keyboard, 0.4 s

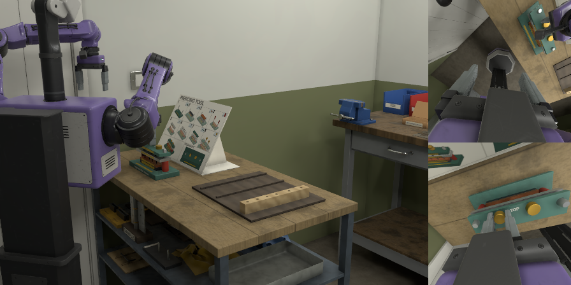R -272 504 1925, 0 100 0, 47 0 -88, 25. L -474 260 1833, 0 100 0, 97 0 -23, 94. Base. Camera 621, 0 26 97, 100 1 0

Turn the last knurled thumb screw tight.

R> d1 e8 x25
